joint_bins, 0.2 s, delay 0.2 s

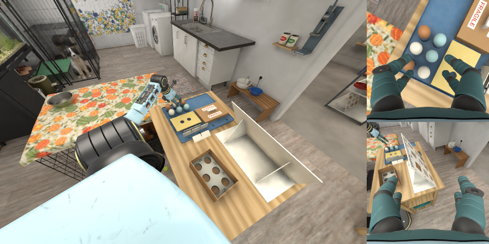R joints 12 41 23 113 -87 90 -127, 476 -285 348, 47 73 -49, 84 -55 -2, 112, tips 19 -66 131, 19 66 131, -19 66 131, -19 -66 131. L joints 1 45 29 82 45 -78 78, 460 614 129, 45 11 -88, 26 -97 1, 62, tips 18 39 131, 19 -38 131, -19 -39 131, -19 39 131. Torso joints 805. Base. Head 52 49. Camera 101 62 662, 41 52 -75, 78 -62 0

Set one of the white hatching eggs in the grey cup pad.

128 128 128 128 128 128 128 255 128 128 128 128 128 128 128 128 128 128 128 128 149 127 116 104 115 141 138 142 128 128 128 128 128 128 128 128 128 128 128 128 128 128 128 128 128 128
